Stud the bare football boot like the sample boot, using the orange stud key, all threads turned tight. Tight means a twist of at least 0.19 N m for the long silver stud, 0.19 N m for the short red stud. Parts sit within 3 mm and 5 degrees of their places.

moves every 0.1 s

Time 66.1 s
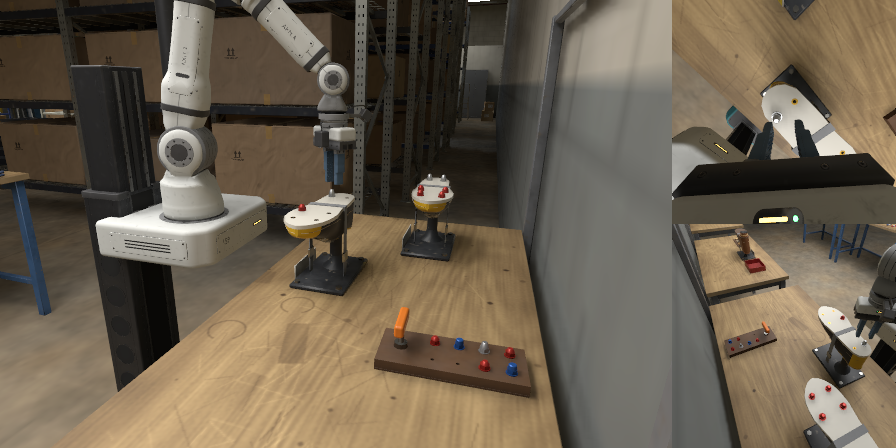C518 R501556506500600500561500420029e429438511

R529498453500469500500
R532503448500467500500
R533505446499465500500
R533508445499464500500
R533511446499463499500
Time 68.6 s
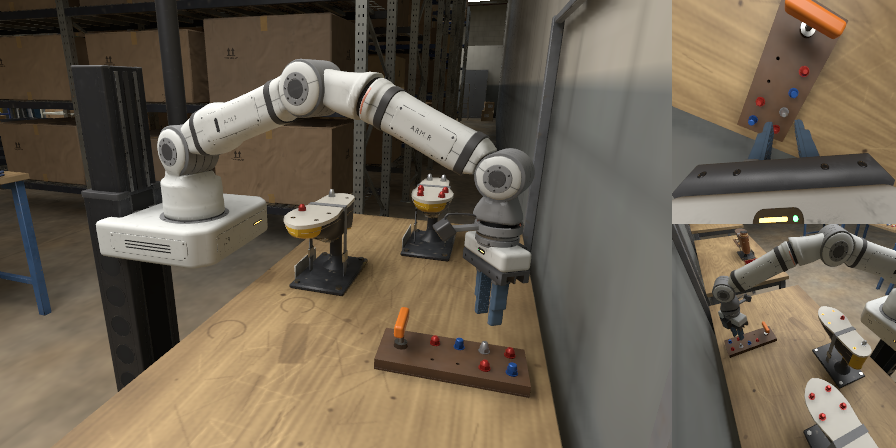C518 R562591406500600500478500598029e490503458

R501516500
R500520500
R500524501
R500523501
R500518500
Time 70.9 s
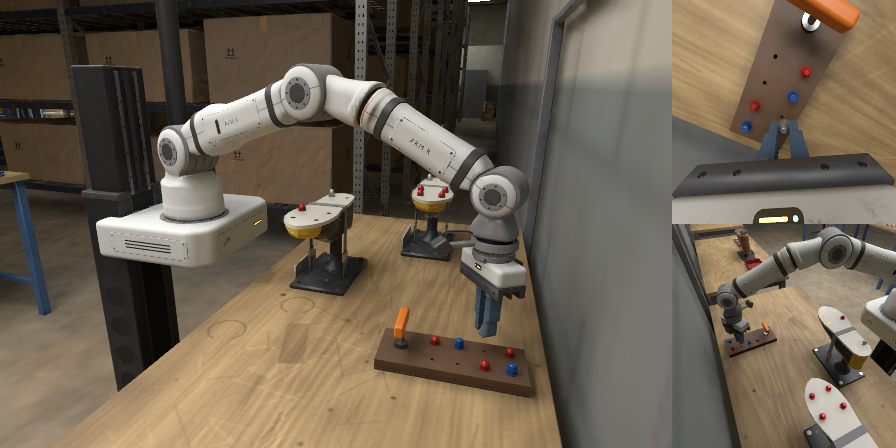C518 R561595408501600500475500597013e490502458

R482471534500485500500
R477471544500480500500
R474472549500475501500
R473473549500471501500
R473474549501468501500
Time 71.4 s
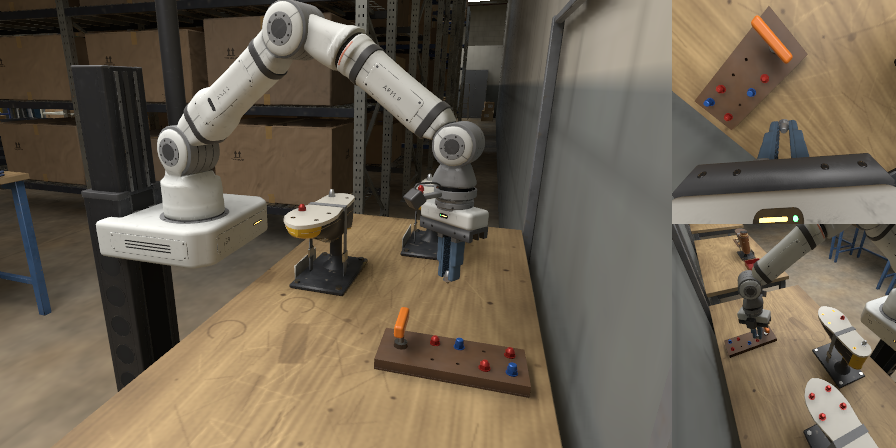C518 R549581430501600499439501580013e480474472

R473474550501466500500
R473474550500463500500
R473473550500461501500
R474473549500460501500
R474474549501460501500
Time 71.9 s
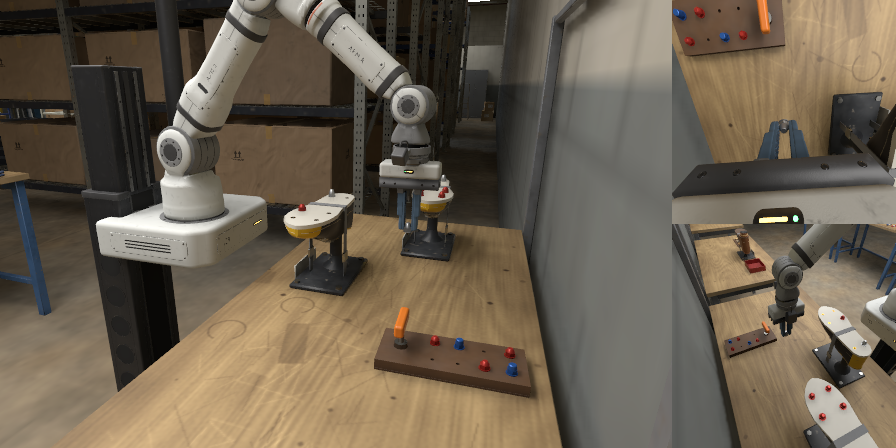C518 R535567457501600500403501523013e465455489

R473475550501460501500
R473476550500461500500
R473478551500463500500
R472482552501464501500
R472487553501466501500
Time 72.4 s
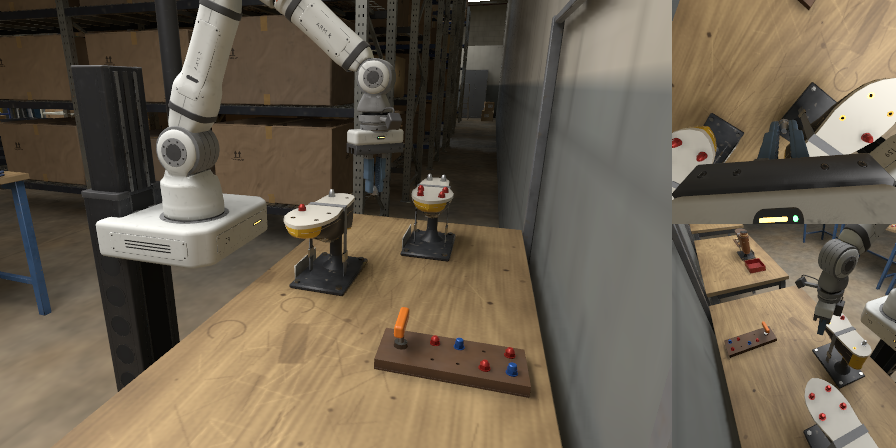C518 R520555484500600500411500454013e446443503

R473491553501469500500
R475497547501473500500
R479503539500477501500
R488508526500483501500
R495510514501488500500
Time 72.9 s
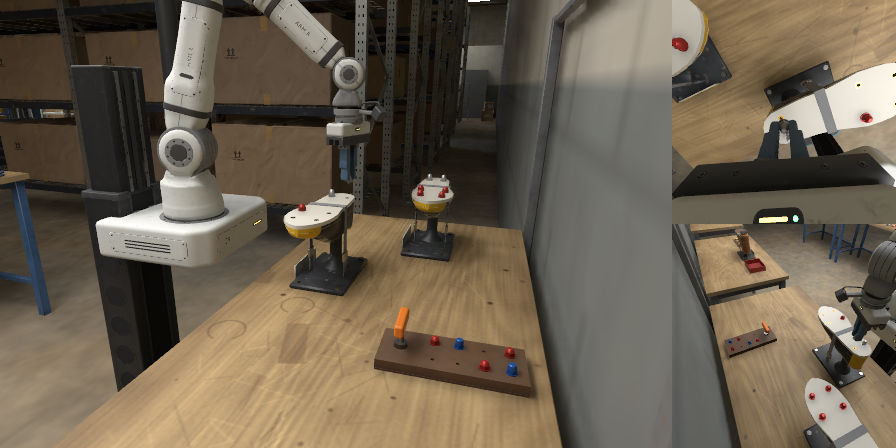C518 R508554506500600500441500419013e434439511

R498507505501493500500
hold
hold
R500506500
R500512500
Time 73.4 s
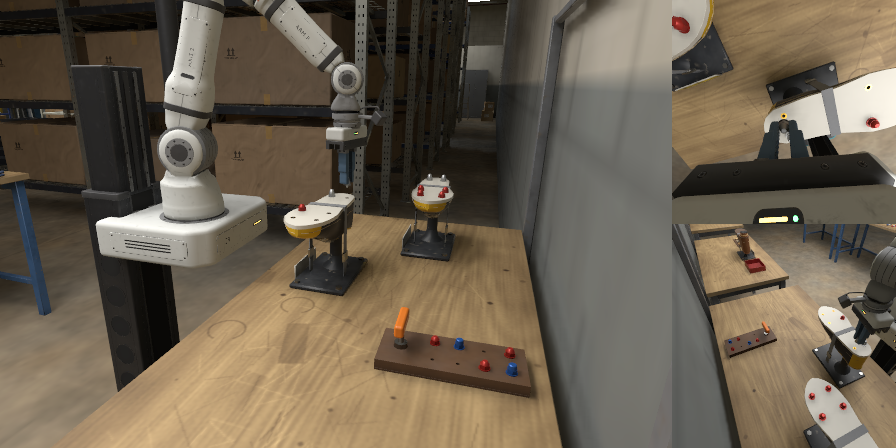C518 R507557507500600500446500416013e435439511

R500514501
R500513501
R499510500
R500507499
R500504500
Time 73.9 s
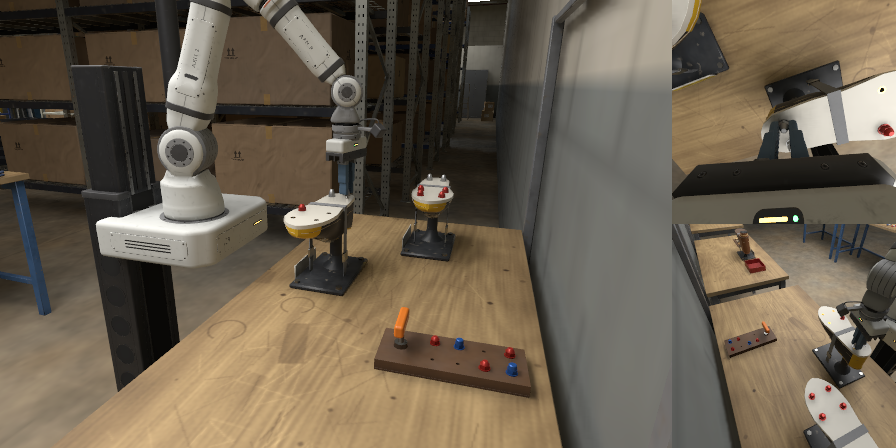C518 R507563507500600500446500416013e440441511

R500503500500504500500
R500501500500524500500
R500502500500546500500
R500502500500557500500
R500502500500559501500
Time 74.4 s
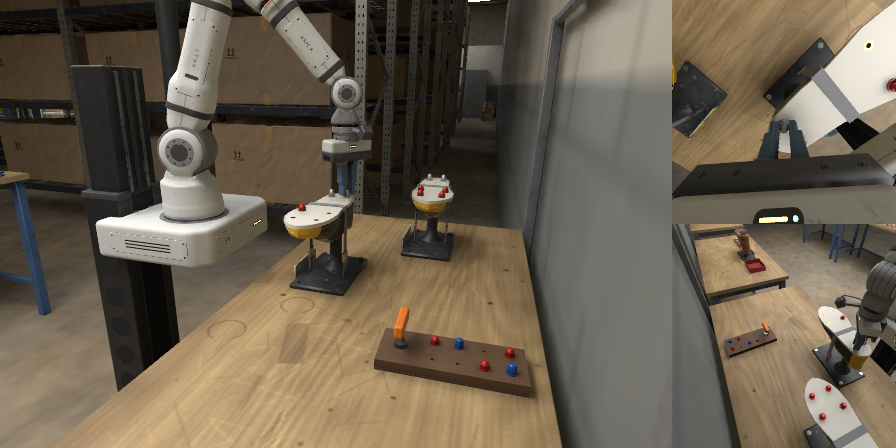C518 R507564507500600500410501457013e440441511

R500502500500560501500
R500502500500560500500
R500502500500560500500
R500502500500560501500
R500502499501559501500
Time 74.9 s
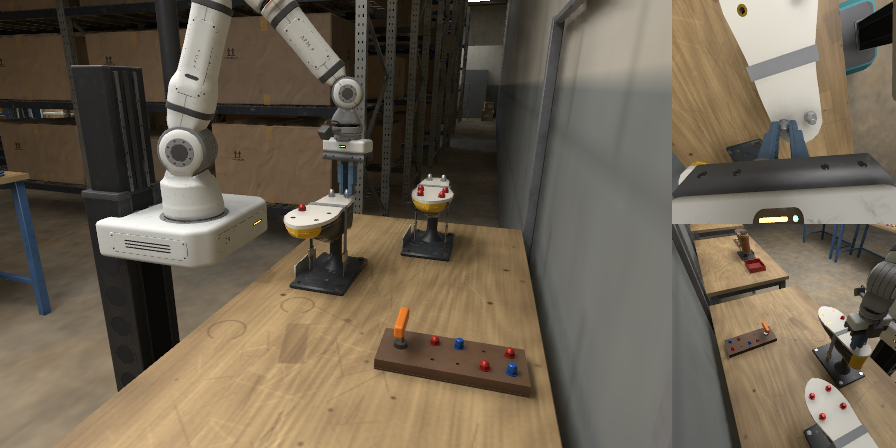C518 R508564507500600500420500560013e440441511

R500502499501559500500
R500502499500560500500
R500502499500560501500
R500501499500560500500
R500501499500560500500
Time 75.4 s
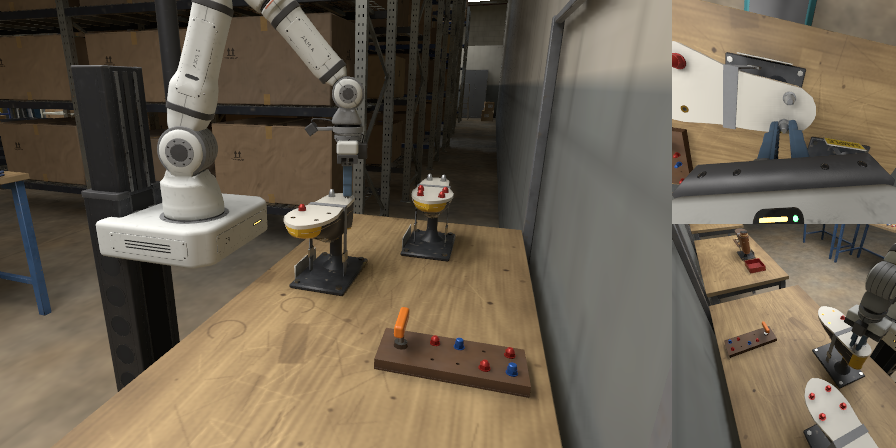C518 R508564507500600500516500599013e440441511

R500501499500560500500
R499501499500560500500
R499501499500559500500
R499501499501559500500
R499501500500560500500
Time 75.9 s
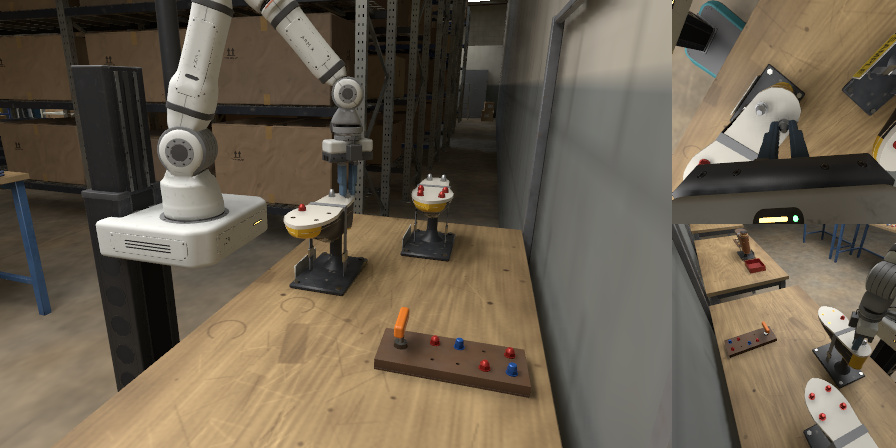C518 R508564507500600500591500541013e440441510

R499501500500560500500
R499501500500560500500
R499501500500560500500
R499501500500559500500
R499501500501555500500
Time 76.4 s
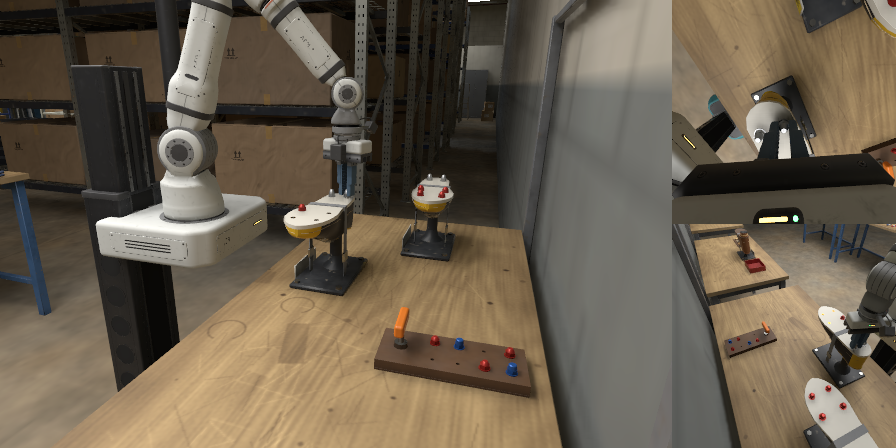C518 R507564507500600500572500430013e440441511

R499501500500536500500
R500501500500514500500
hold
hold
R500501500500500500510
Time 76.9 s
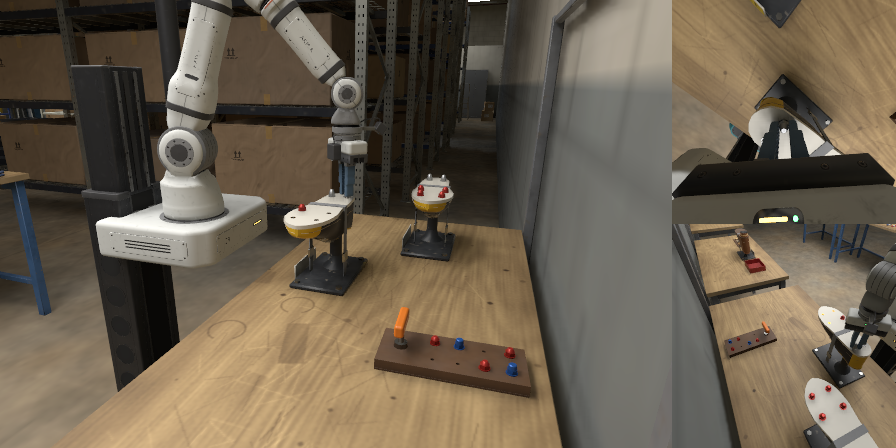C518 R507564507500600500546500411013e440441511

R500501500500500500509
hold
hold
R500500500500487500500
R500500500500464500500
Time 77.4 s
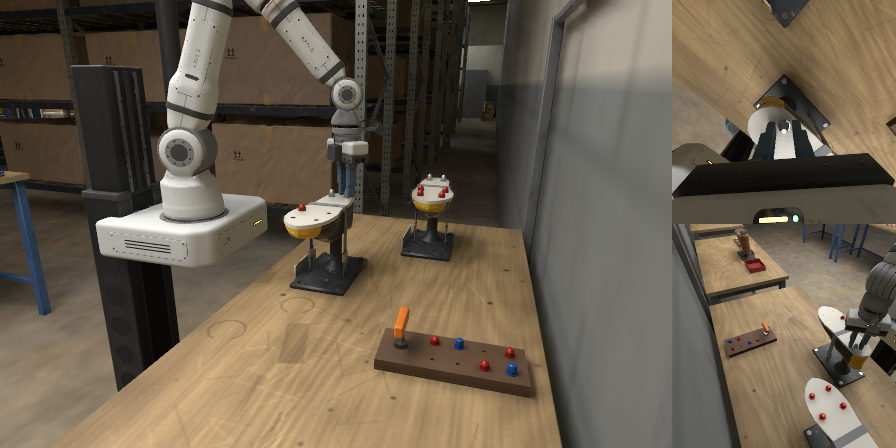C518 R507564507500600500559500419022e441441511

R500500500500448500500
R500499500500442500500
R500499500500441500500
R500500500500441500500
R500500500500441500500
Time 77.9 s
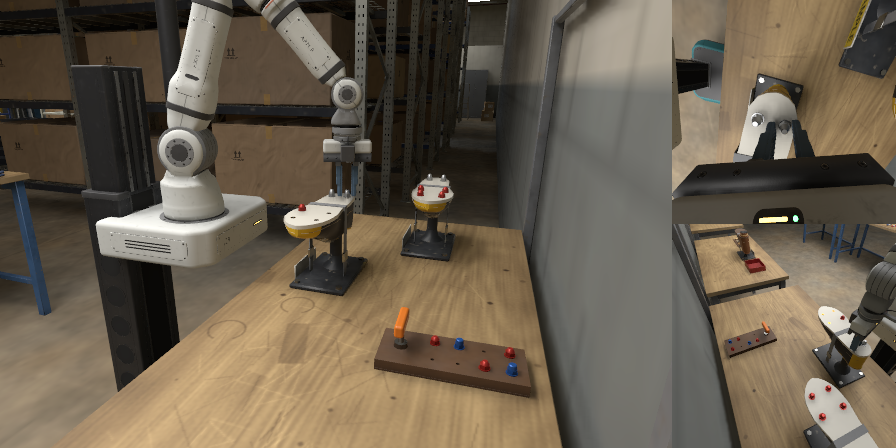C518 R507564507500600500599500512022e440441511

R500500500500441500500
R500500500500441500500
R500500500500441500500
R500500500500441500500
R500499500500441500500
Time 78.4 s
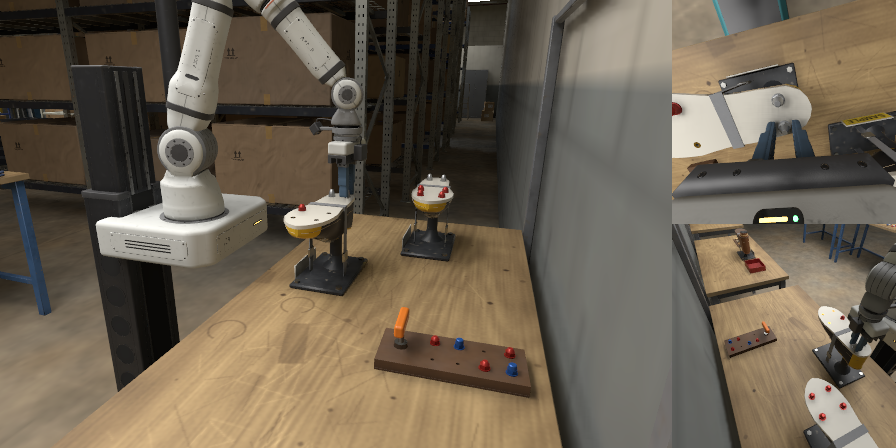C518 R507564507500600500535500594022e441441510

R500499500500441500500
R500500500500441500500
R500500500500441500500
R500500500500441499500
R500500500500441499500
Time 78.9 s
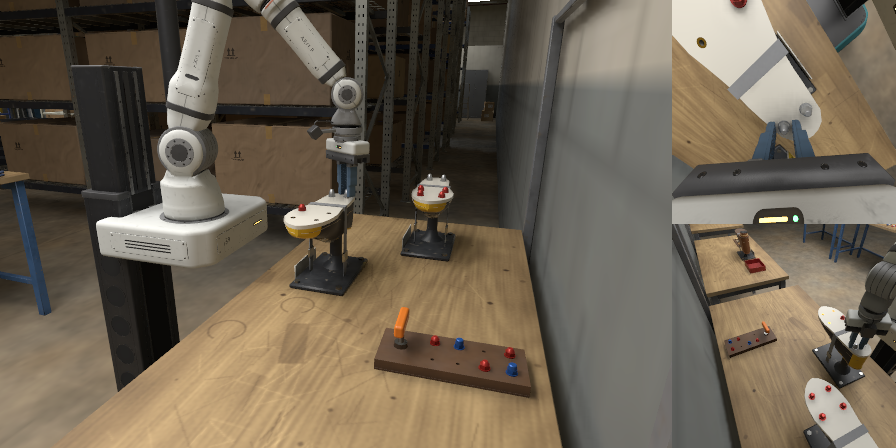C518 R507564507500600501433500574022e440441510

R500500500499441500500
R500500500499441500500
R500500500500441500500
R500499500500441500500
R500499500500441500500
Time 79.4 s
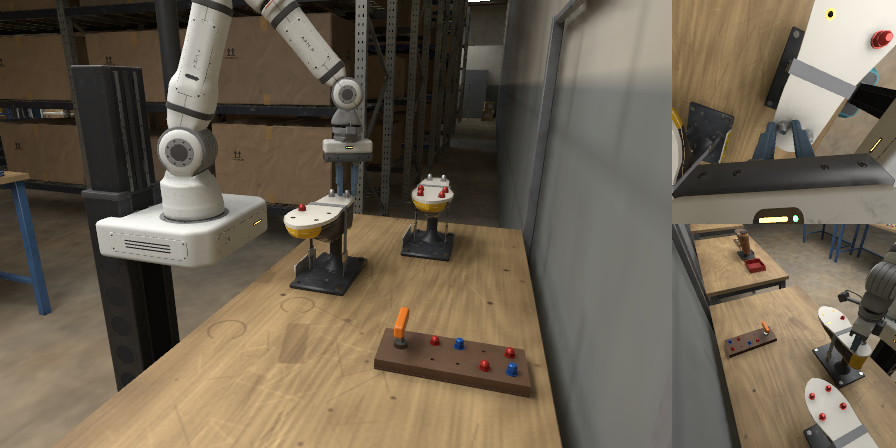C518 R507564507500600500403500475022e441441511

R500500500500441500500
R500500500500441500500
R500500500500454500478
R500500500500477500500
hold
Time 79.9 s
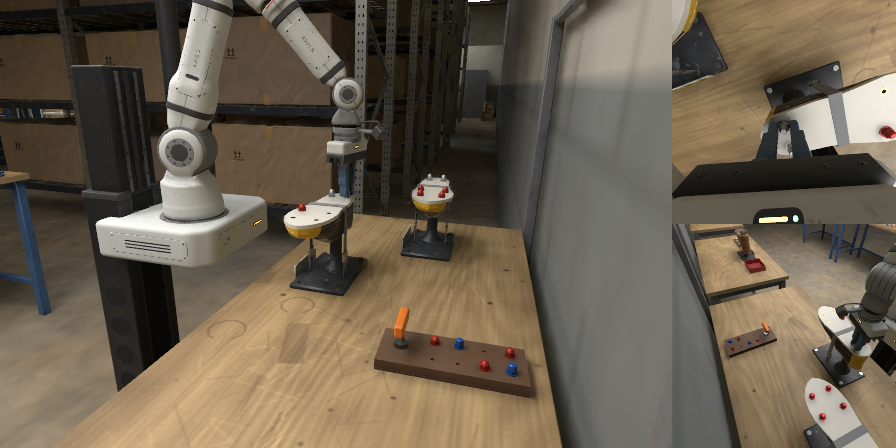C518 R507564507499600500446500416016e441441511

hold
hold
hold
R500499500500513500500
R500499500500536500500
R500499500500553500500
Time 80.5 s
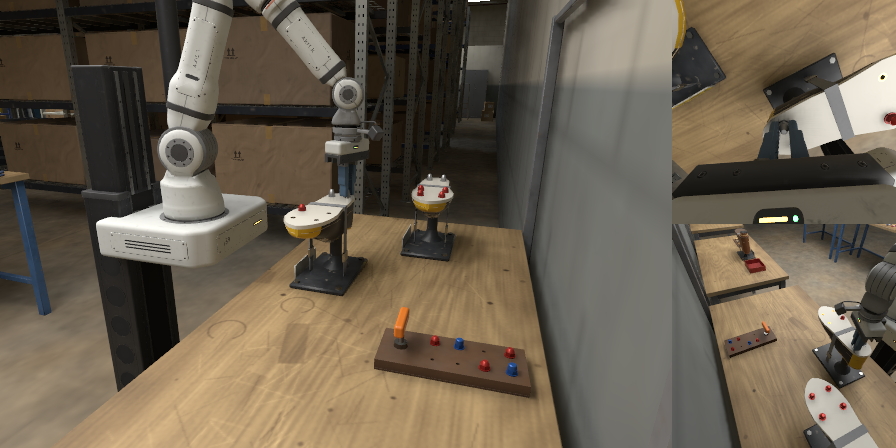C518 R507564507500600500428500431013e441441511

R500499500500559500500
R500499500500559500500
R500499500500559500500
R500499500500559500500
R500499500500559500500
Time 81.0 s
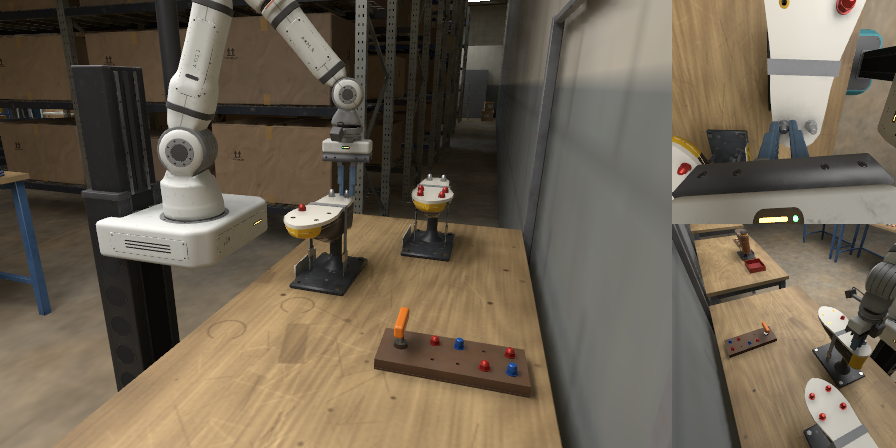C518 R507564507500600500405500532013e441441511

R500499500500559500500
R500499500500559500500
R500499500500559500500
R500499500500559500500
R500499500501559500500
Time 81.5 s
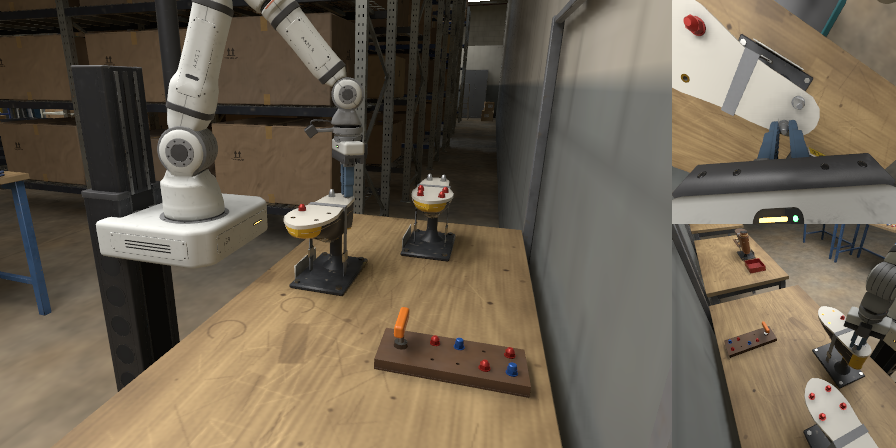C518 R508564507500600500484500599013e441441511

R500500500501559500500
R500500500500559500500
R500499500500559500500
R500499500500559500500
R500500500500559500500
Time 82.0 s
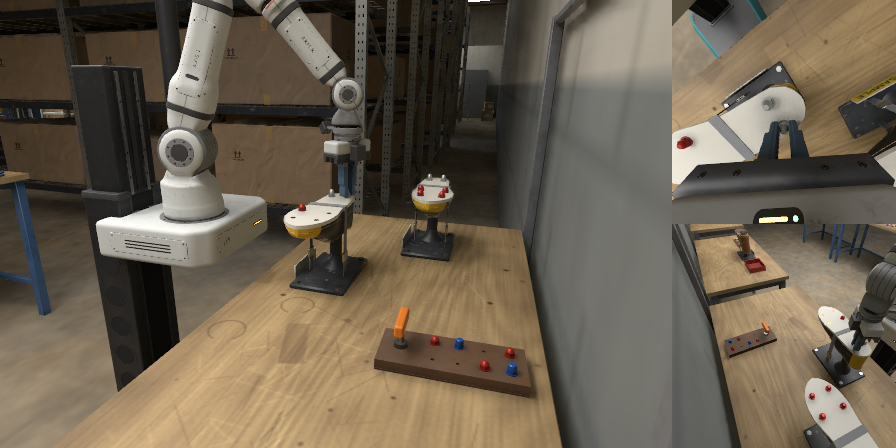C518 R508564507500600500580500560013e441441511

R500500500500559500500
R500499500500559500500
R500499500500559500500
R500500500500559499500
R500500500500559499500
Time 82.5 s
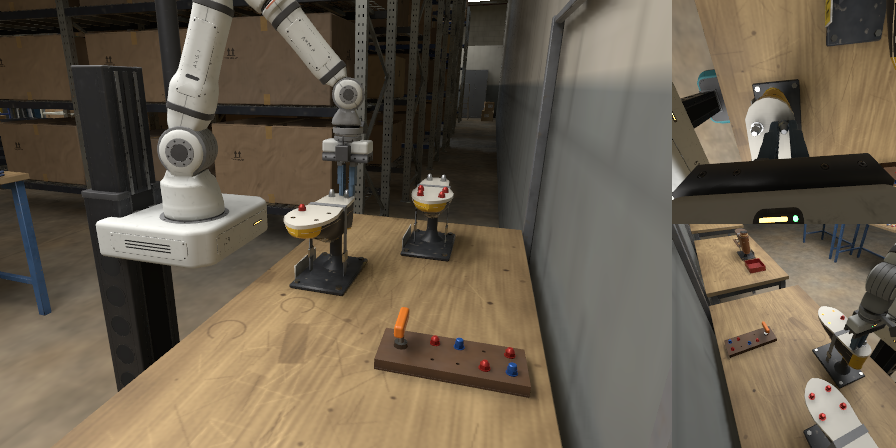C518 R507564507500600500590500456013e441441511

R500499500500559500500
R500499500500546500500
R500499500500523500500
hold
hold
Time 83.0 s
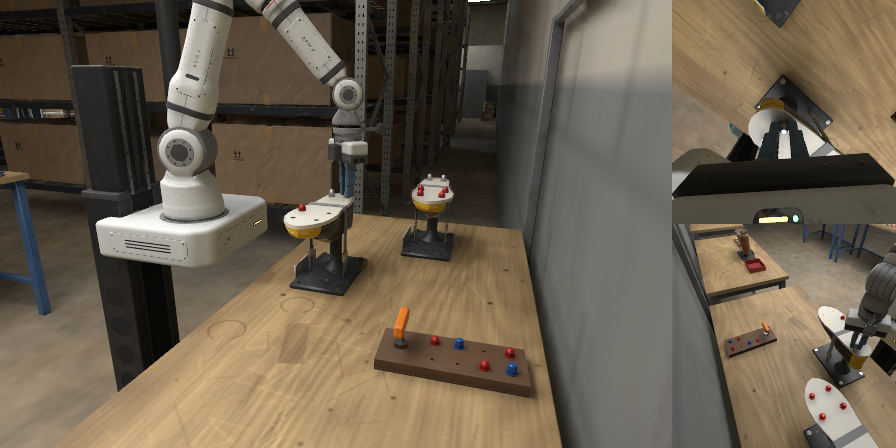C518 R507564507499600500546500411013e441441511

R500499500500500499510
R500499500500500500509
R500499500500500500500
hold
R499500500500496500500
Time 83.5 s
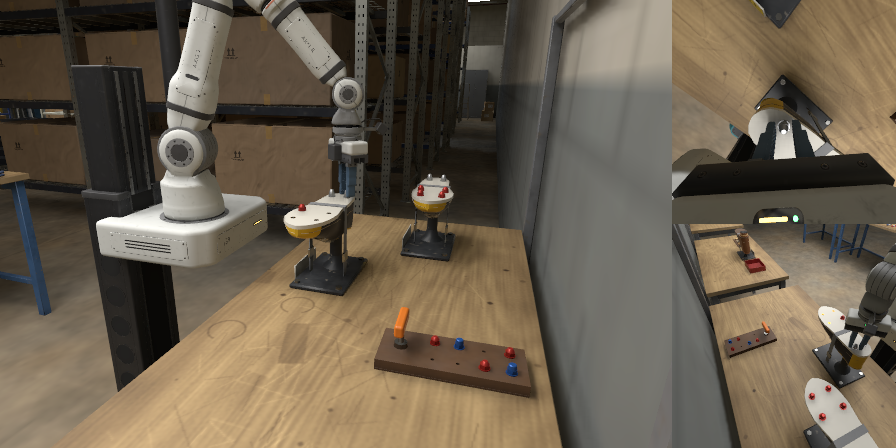C518 R508564507500600500546500411022e441441511

R500500500500476500500
R500500500500454500500
R500500500500443500500
R500500500500441500500
R500500500500441500500
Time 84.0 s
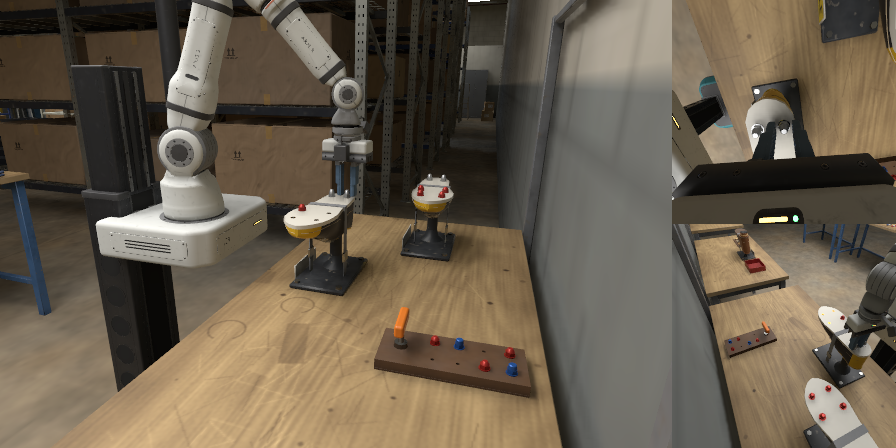C518 R507564507500600500591500459022e441441511

R500500500500441500500
R500500500500441500500
R500500500500441500500
R500500500500441500500
R499500500500441500500
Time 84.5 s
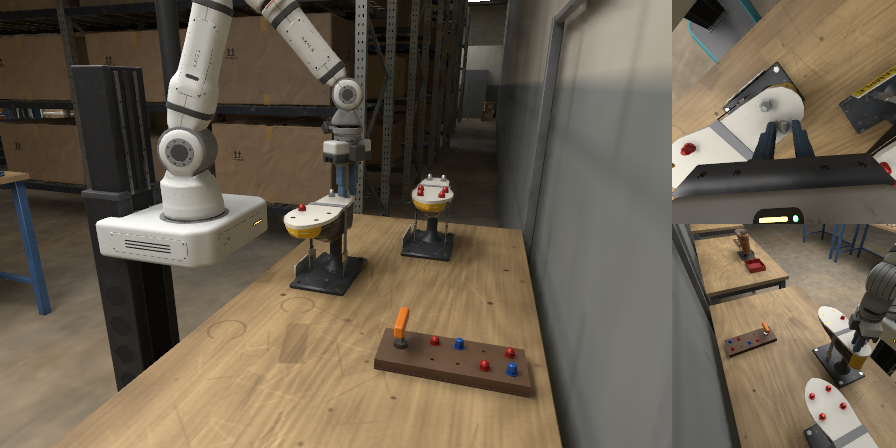C518 R508564507500600500578500562022e441441511

R499500500500441500500
R500499500500441500500
R500499500500441500500
R500500500500441500500
R500500500500441500500
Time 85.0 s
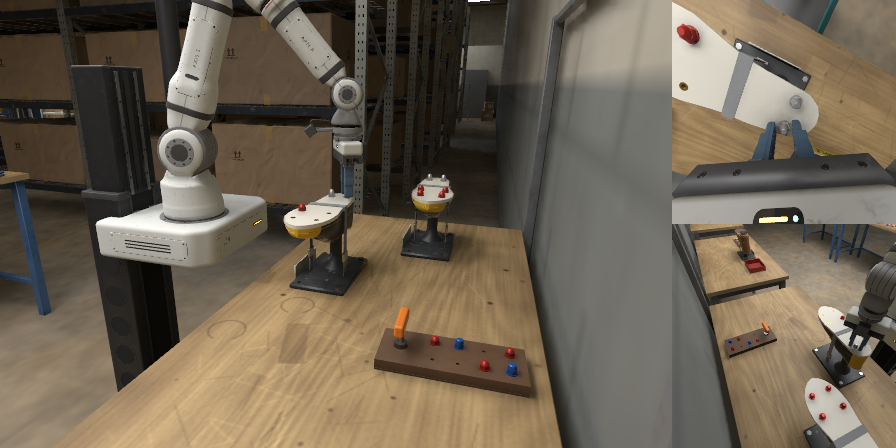C518 R507564507500600500471500596022e441441510

R500500500499441500500
R500500500499441499500
R500500500500441500500
R500500500500441500500
R500500500500441500500
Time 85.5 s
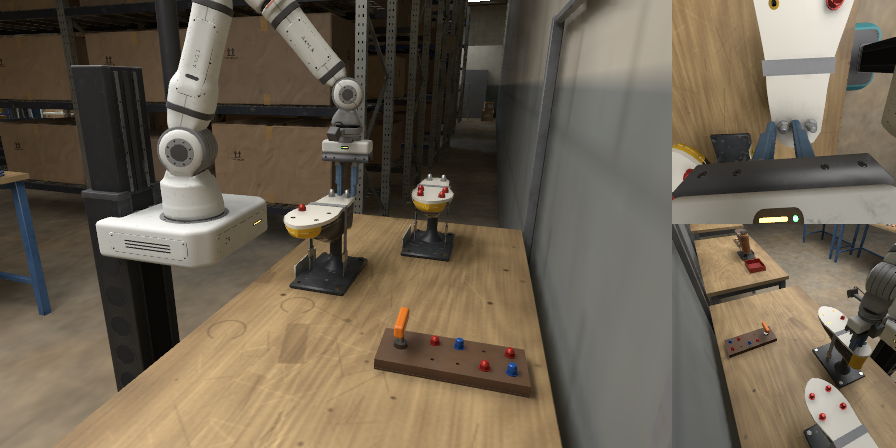C518 R507564507500600500404500529022e441441511

R500499500500441500500
R500499500500441500500
R500500500500441500500
R500500500500445500478
R500500500500465500500
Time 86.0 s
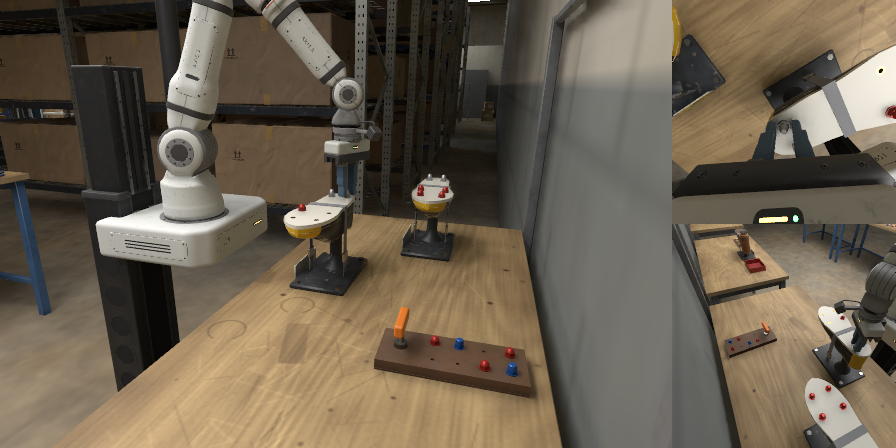C518 R507564507499600500437500422022e441441511

hold
hold
hold
hold
R500500500500504500500
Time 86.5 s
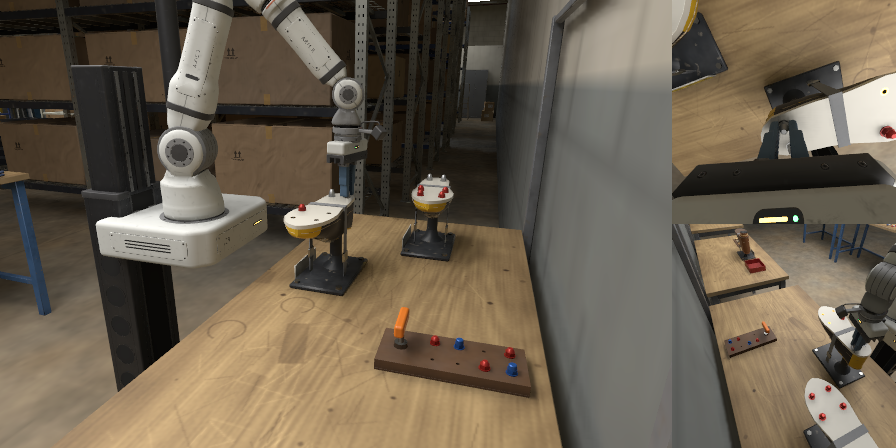C518 R507564507499600500446500416013e441441511

R500500500500524500500
R500500500500546500500
R500500500500557500500
R500500500500559500500
R500500500500559500500
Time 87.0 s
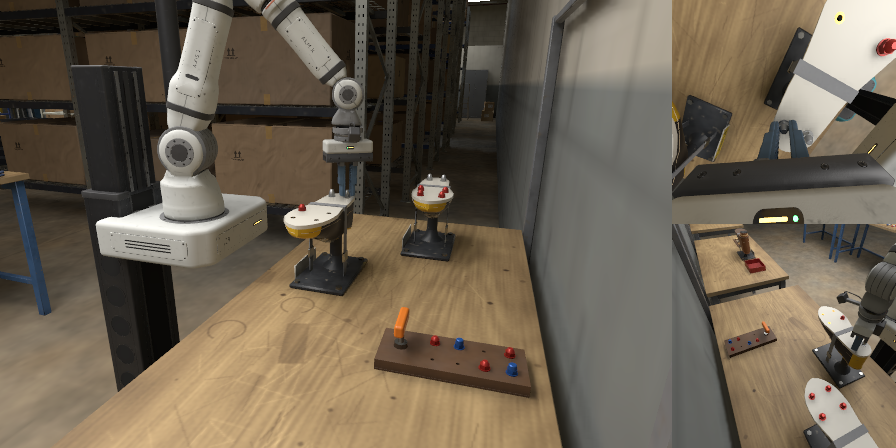C518 R507564507500600500401500489013e441441511

R500500500500559500500
R500500500500559500500
R500500500500559500500
R500500500500559500500
R500500500500559500500
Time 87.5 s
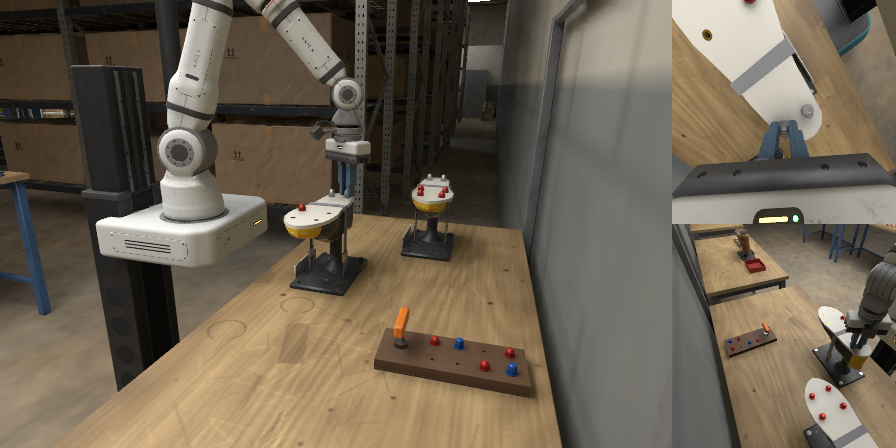C518 R508564507500600500436500576013e441441511

R500500500500559500500
R500500500500559500500
R500500500500559500500
R500500500500559500500
R500500500501559500500
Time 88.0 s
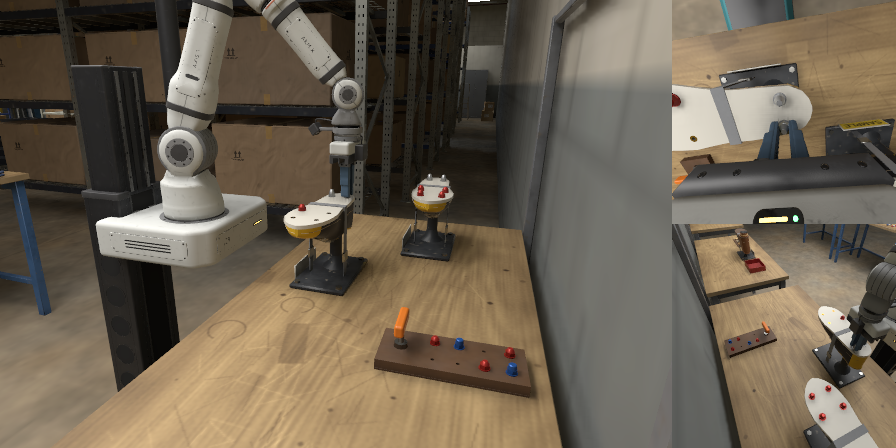C518 R508564507500600500548500588013e441441511

R500500500501559500500
R500500500500559500500
R500500500500559500500
R500500500500559500500
R500500500500559500500
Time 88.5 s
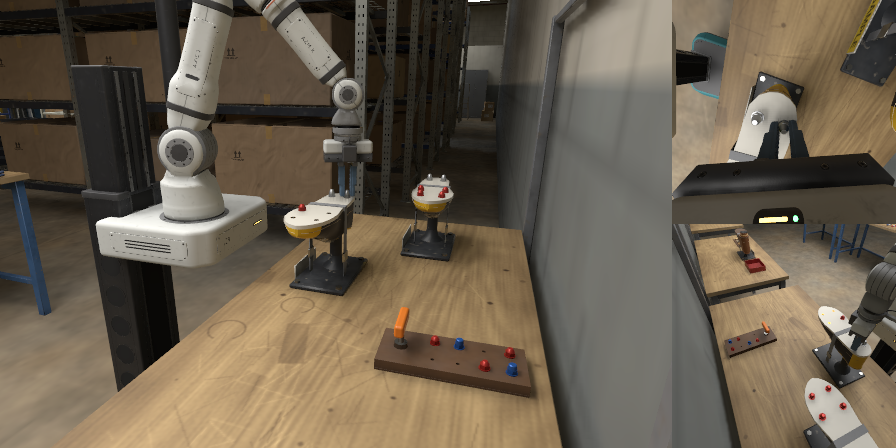C518 R507564507500600500600500498013e441441511

R500500500500559500500
R500500500500559500500
R500500500500559500500
R500500500500555500500
R500500500500535500500
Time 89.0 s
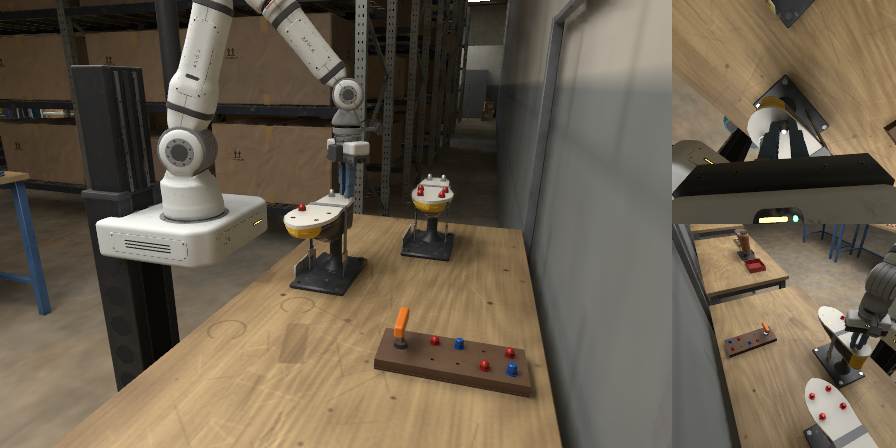C518 R507564507500600500556500417013e441441511

R500500500500513500500
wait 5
R500501500
hold
hold
R500500500
hold
hold
hold
R500500500500500500510
R500500500500500500509
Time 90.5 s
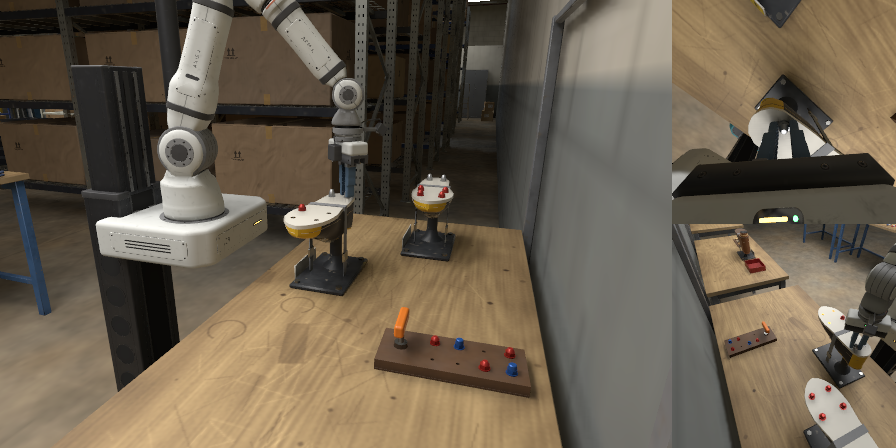C518 R507564507500600500546500411020e441441511

hold
hold
R500500500500491500500
R500500500500469500500
R500500500500450500500
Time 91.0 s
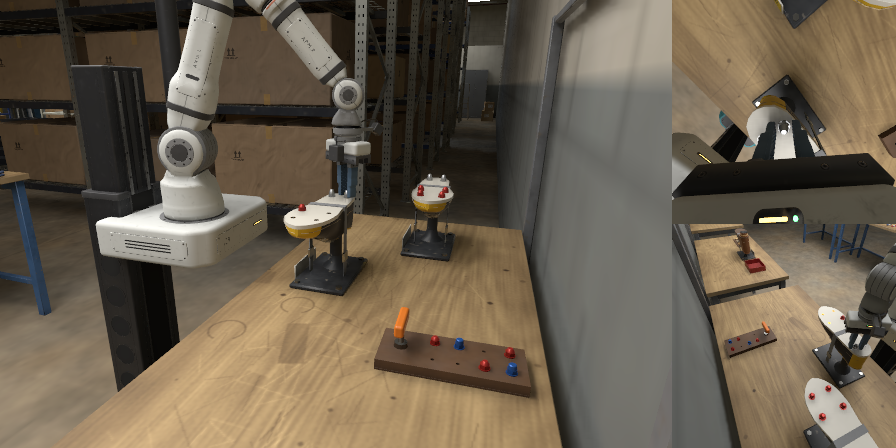C518 R507565507500600500570500429022e441441511

R500500500500442500500
R500500500500441500500
R500500500500441500500
R500500500500441500500
R500500500500441500500
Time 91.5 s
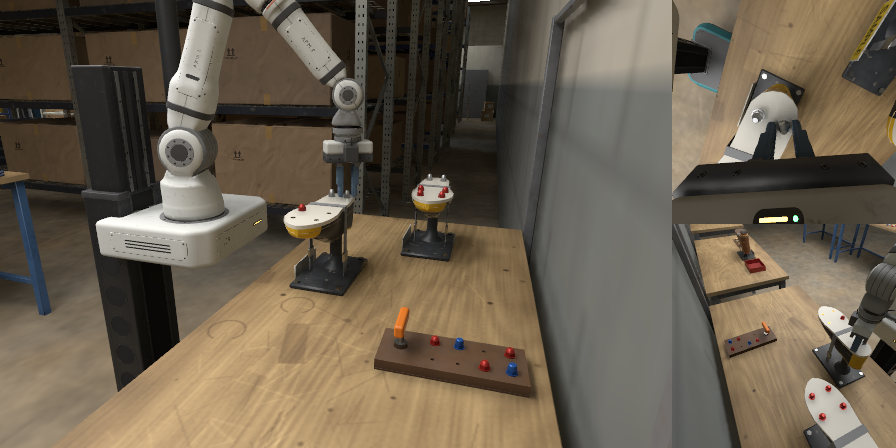C518 R508565507500600500598500519022e441441511

R499500500500441500500
R499500500500441500500
R500500500500441500500
R500500500500441500500
R500500500500441500500
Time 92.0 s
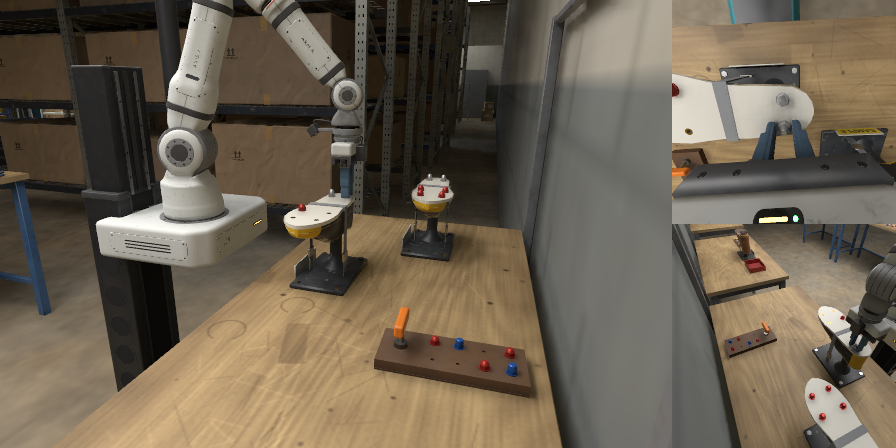C518 R507565507500600500518500598022e441441511

R500499500500441500500
R500499500500441500500
R500500500500441500500
R500500500500441500500
R500500500500441500500
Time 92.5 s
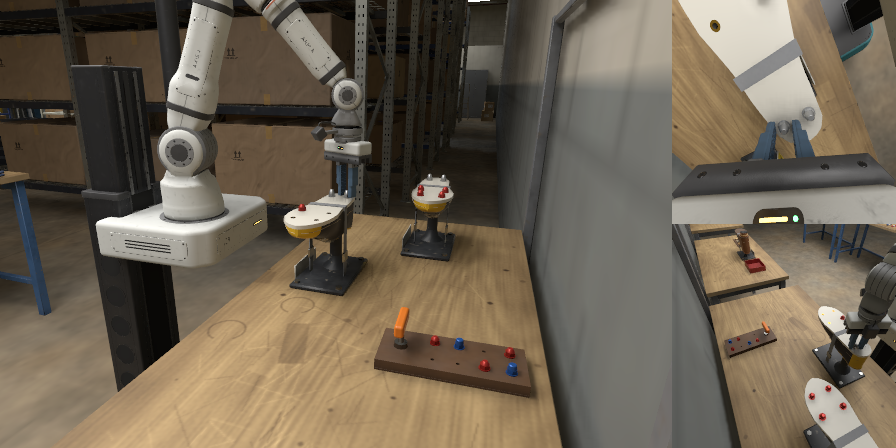C518 R507565507500600501421500561022e441441510

R500500500500441500500
R500500500500441500500
R500500500500441499500
R500500500500441499500
R499499500499441500500
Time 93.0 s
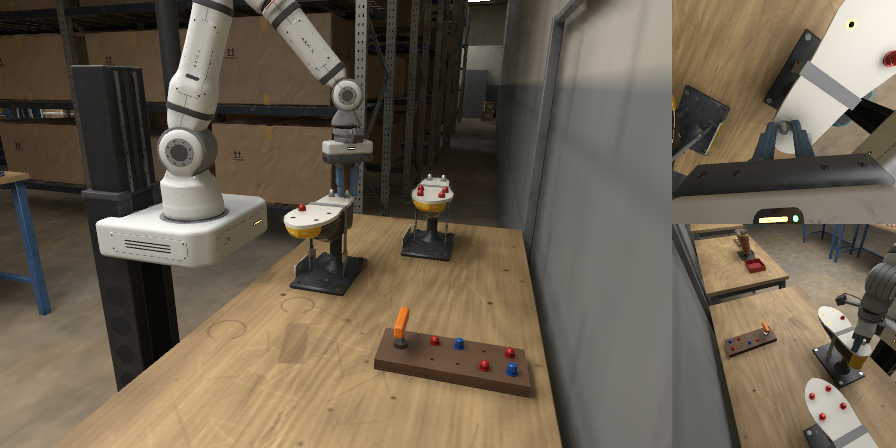C518 R507565507500600500409500458022e441441510

R500500500499441500500
R500500500500450500478
R500500500500473500500
R500499500500492500500
hold
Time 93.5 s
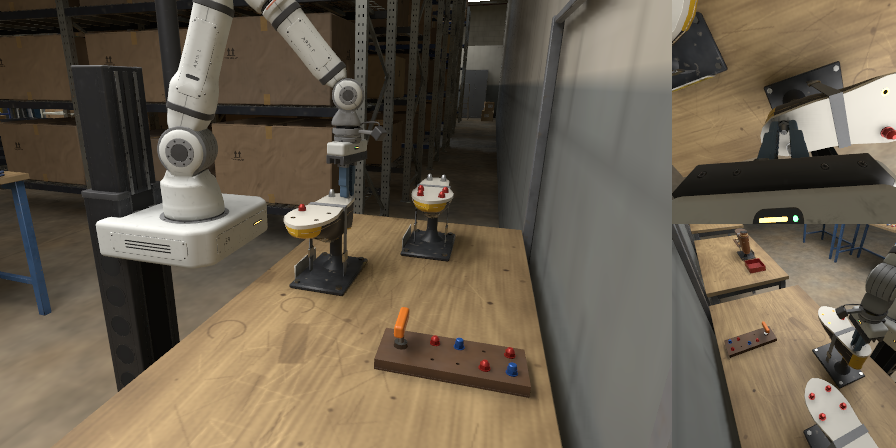C518 R507565507500600500446499416013e441441511

R500500500500509500500
R500500500500531500500
R500500500500550500500
R500500500500558500500
R500500500500559500500
